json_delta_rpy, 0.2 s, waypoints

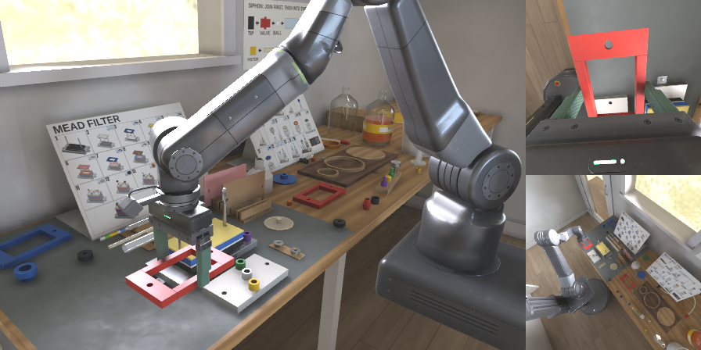R 403 427 113, 0 0 -100, 100 0 0, 95. Base. Camera -80 817 522, 58 -73 -36, -78 -63 3

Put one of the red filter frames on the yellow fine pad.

{"arm": {"position": {"x": 29.6, "y": -39.4, "z": 44.3}, "rotation": {"roll": -0.2, "pitch": 0.0, "yaw": 0.0}, "grip": 0.75}, "base": {"forward": 0.0, "left": 0.1, "turn_left": 0.0}}
